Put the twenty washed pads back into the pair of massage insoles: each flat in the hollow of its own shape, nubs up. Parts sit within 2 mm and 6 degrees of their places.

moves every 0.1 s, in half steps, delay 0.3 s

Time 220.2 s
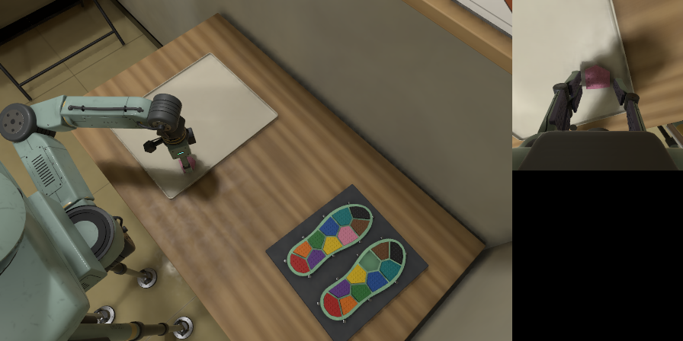C567 R447731359500600500533500406054e358685361

R500514500
R500520500
R499520499
R499514499
R500506500
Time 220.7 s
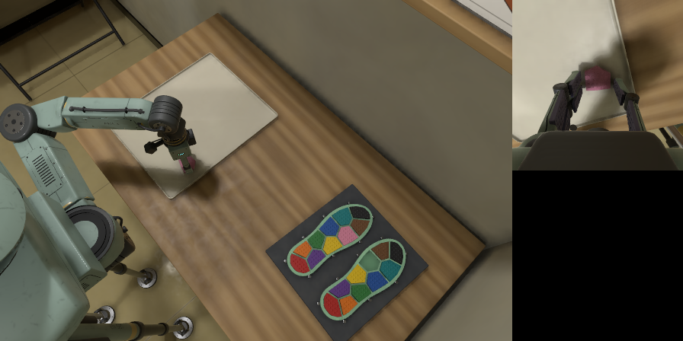C567 R447734359500600500533500406054e358687361

hold
R500502500
R500500500500500500484
R500500500
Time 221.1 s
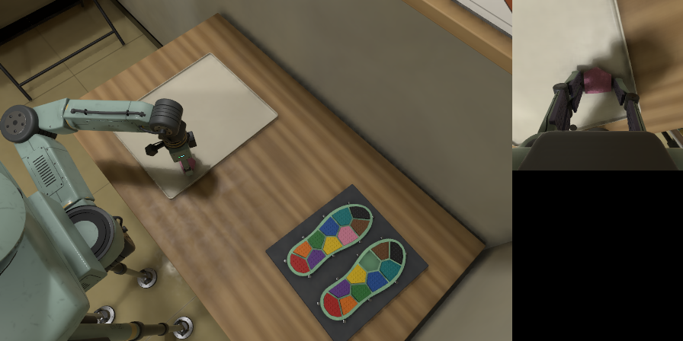C567 R447736359500600500533500406054e358688361

hold
hold
hold
hold
hold
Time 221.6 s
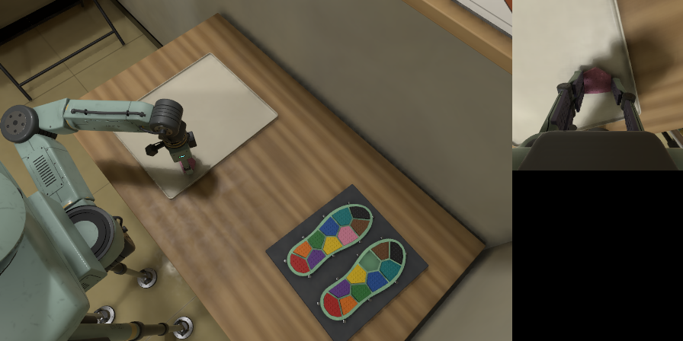C567 R447736359500600500533500406046e358688361

R500500500500500500490
hold
hold
hold
hold
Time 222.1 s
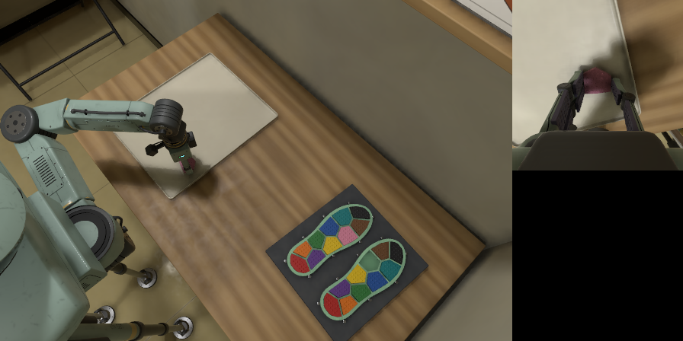C567 R447736359500600500533500406046e358688361

R500492500
R501480499
R509462497500502500500
R521454490500506500500
R550458471500514500500e555462527
R578472454499522501500e586460542
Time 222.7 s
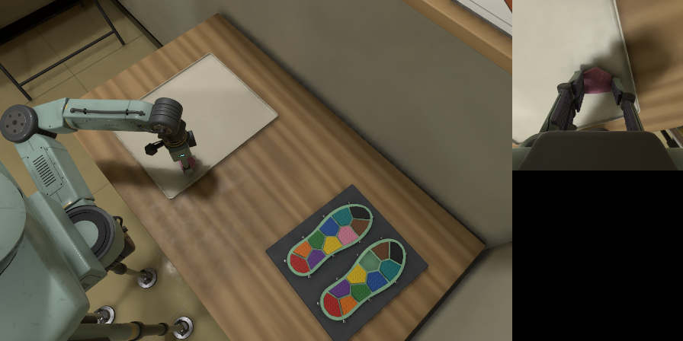C567 R447734359500600500533500406046e358687361

R601488443499528501500e614466550
R612498437500530500500e631472547
R615500434500532497500e636476538
R614500436500532497500e637480525
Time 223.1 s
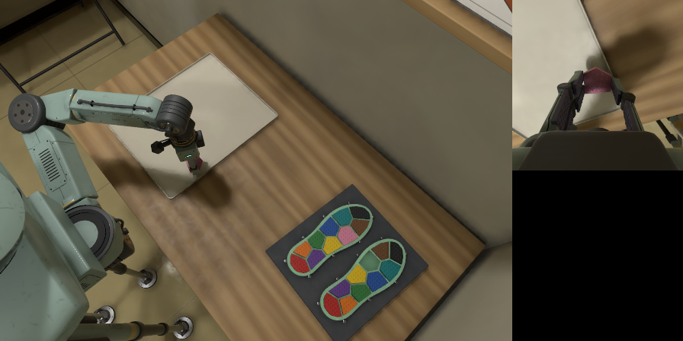C567 R459725352499600500522500402046e376678369

R615500434499532499500e641486515
R618500434499532499500e643490505
R615500434500530497500e639494492
R615500434500532497500e636494481
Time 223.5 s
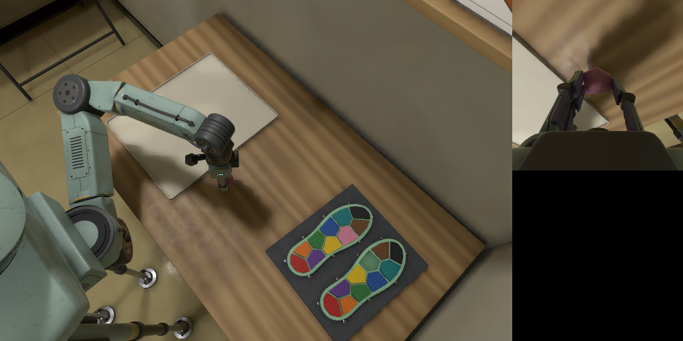C567 R480725340499600500502500400046e398674374

R615502434500532497500
R615500437500530497500
R615500437500530497500e620506454
R615500437500532497500e616506444
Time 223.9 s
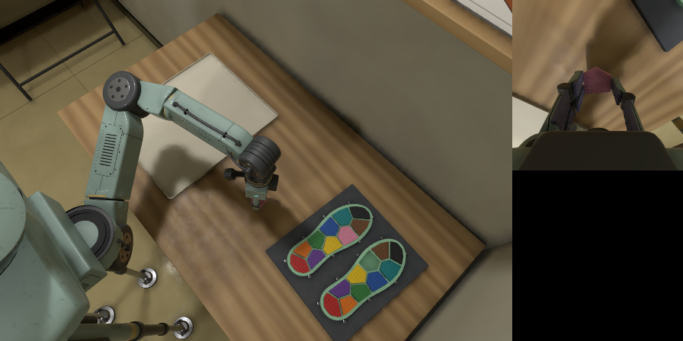C567 R504725326499600500479500402046e428672373

R615502437500532497500e609508437
R616502436500532497500e607512429
R615502437500532497500e601512420
R615500437500532497500e595514411
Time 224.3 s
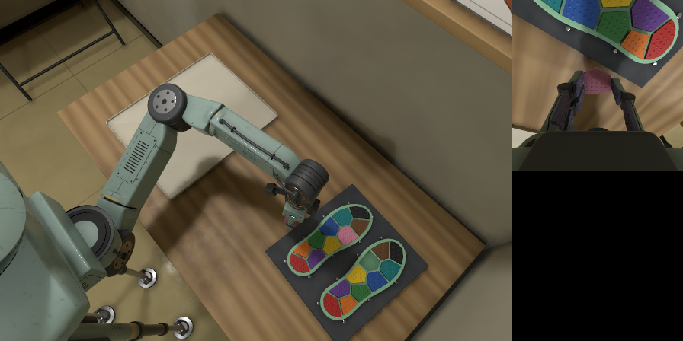C567 R528725313499600500458500409046e454673363

R611502438500530497500e587516406
R601504445500526497500e573514406
R587508454500524497500
R572512462501520496500
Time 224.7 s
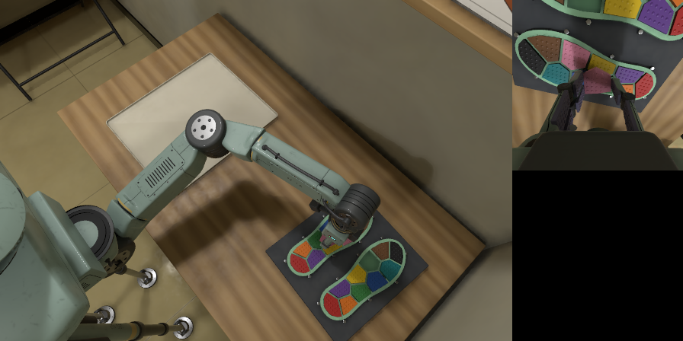C567 R552725299499600499438499422046e476676346

R552516473501514496500
R537518486501510499500
R523514494
R510510499
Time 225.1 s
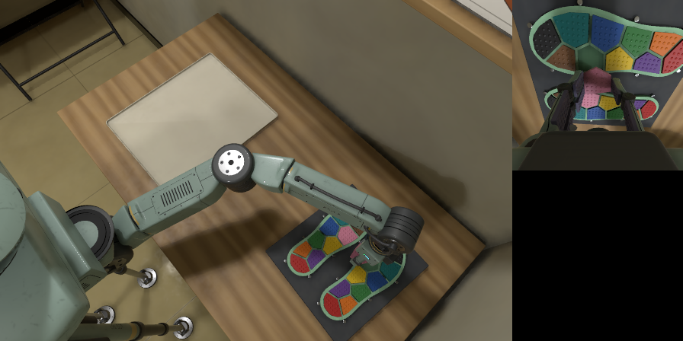C567 R572726287500600500424499435046e492680323

R503504500
hold
hold
hold
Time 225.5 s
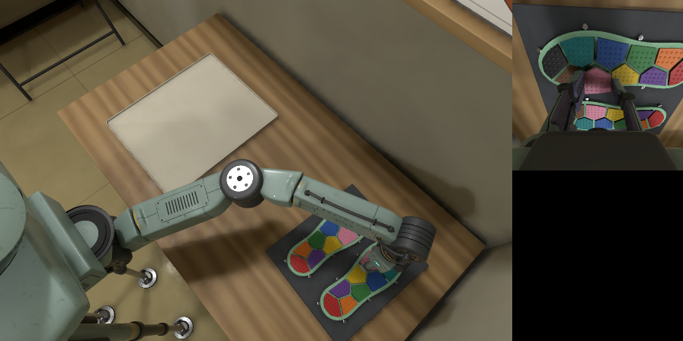C567 R576729285500600500422500437046e493681320

hold
R501504501
R501508501
R501512501
R500512500
R500510500
